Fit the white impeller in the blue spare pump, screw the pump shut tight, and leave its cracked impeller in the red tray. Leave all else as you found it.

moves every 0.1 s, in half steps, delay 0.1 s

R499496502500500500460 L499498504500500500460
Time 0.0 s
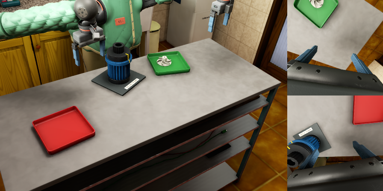C539 R451657502500600500427500432110e335641531 L594646566500600500573500568110e631610686

R500494492500504500460 L485498498500516500460
R499488473500510500460e514494490 L460496491500540500460
R497482447500518500460e520496484 L435498483500564500475
R495476424500524500466e527492480 L417498478500582500500
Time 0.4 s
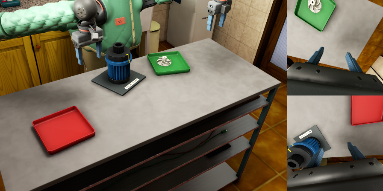C539 R451656498500600500424500435070e336641530 L589646565500600500585500553068e630610684

R496474414498528501500e531484479 L408498476500592500500
R498472411498530501500 L406498477500594500500
R498472420498528501500 L407498479500596500500e478518423
R497474432498524501500 L408498476499594502500e476520424
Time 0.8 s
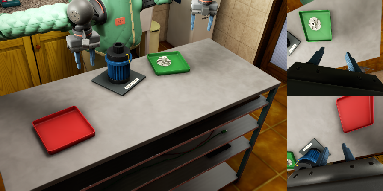C539 R450651479500600501412500452044e340639527 L570646559500600501600500490068e627613671

R496480451498518501500 L406498477499594502500e473522420
R497486468498512499500 L408498476500594500500e468522418
R499490484 L406498477500596500500e463522415
R498494494500502500500 L406498477500596500500e461526415
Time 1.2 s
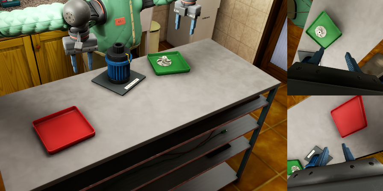C539 R450648469500600500407500463044e344634525 L550646554500600500571500429068e622616657

L406496477498596501500e457522416
L408498476500594500500e451494431
L410498476500592500500e446486434
L406496477500594500500e444504427
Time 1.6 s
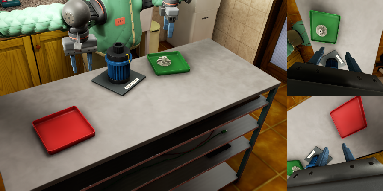C539 R450648468500600500407500463044e345634525 L531646548500600500509500400068e614617642

R501496504 L406498477500596500500e446526420
L408498476498594501500e440506430
L410498476498592501500e437488441
L409496478500592500500e434500436
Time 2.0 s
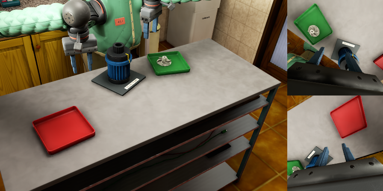C539 R450648468500600500407500463044e345633525 L511647542500600500444500417068e602617628

L406500477500596500500e431524426
L408504476500596500500e430524430
L412508477500590500500e431498447
L417506480501584502500e432496453
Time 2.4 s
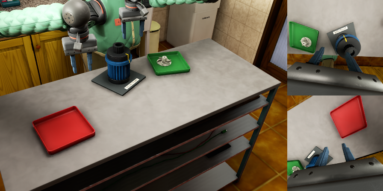C539 R450648468500600500407500463044e345633525 L491647536501600500404501472068e589617616

L433506484499570502500e444514456
L454508490498550501500
L476504494498528501500
hold
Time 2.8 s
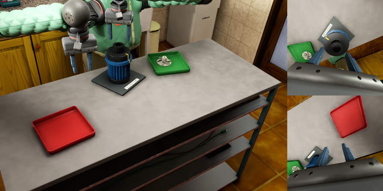C539 R450648468500600500407500463044e345633525 L479649533500600500401500517068e578617608

L499496504500502500500
L499496504
hold
hold
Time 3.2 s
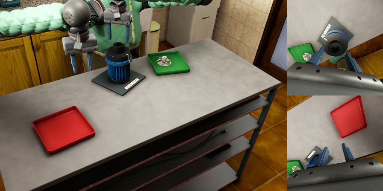C539 R450648469500600500407500463044e345633525 L478650533500600500402500519068e577618607

hold
R500494506 L500496506
R500492506 L500494506
hold
L501496504
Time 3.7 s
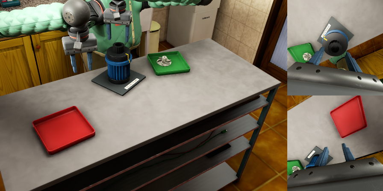C539 R450648469500600500407500463044e345633525 L478649533500600500402500519068e577618607

hold
L501500504
L501516502
L501534502
L501544502
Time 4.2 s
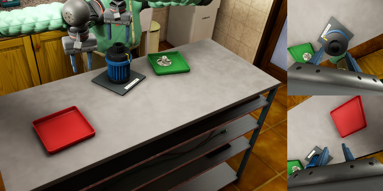C539 R450648469500600500407500463044e345633525 L478651533500600500402500519068e577619607

L501544502e501528489
L499536502e500520492
L499522504
hold
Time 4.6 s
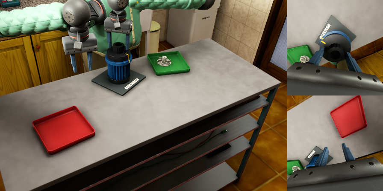C539 R450648469500600500407500463044e345633525 L478660533500600500402500519068e579623606

L501500502
L501498502500500500468
hold
hold
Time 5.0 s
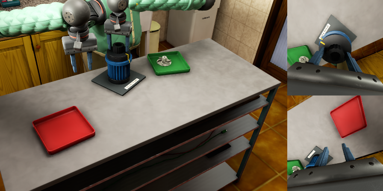C539 R450648469500600500407500463044e345633525 L478662533500600500402500519068e579624606

hold
hold
hold
L499496504498488501500
L499496504498470501500
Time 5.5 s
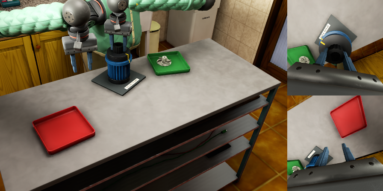C539 R450648469500600500407500463044e345633525 L478662533500600500402500519046e579624606

L499496502498446501500
L499496502498424501500e490478503
L499496502498406501500
L499496502498396501500e490468507
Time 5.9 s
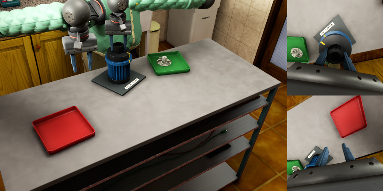C539 R450648469500600500407500463044e345633525 L478662533500600500401500485046e579621607

L501496502498390501500
L501496502498390501500e486462508
L501496502498390501500
L501496502498390501500e482458511
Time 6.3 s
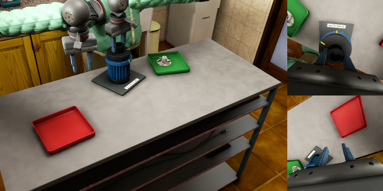C539 R450648469500600500407500463044e345633525 L478661533500600501440500420046e577612610

L501496502498390499500
L501496502498388499500e476454511
L501496502498388499500e474452512
L501496504498388499500e470450513
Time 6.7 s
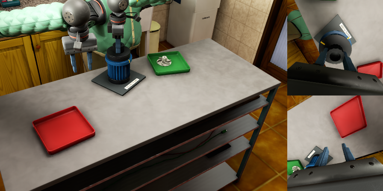C539 R450648469500600500407500463044e345633525 L478661532500600501515501401046e575602614

L501496504498390499500e468452513
L501496504499390498500e465452514
L501496504499390498500
L501496504499392498500e458452514
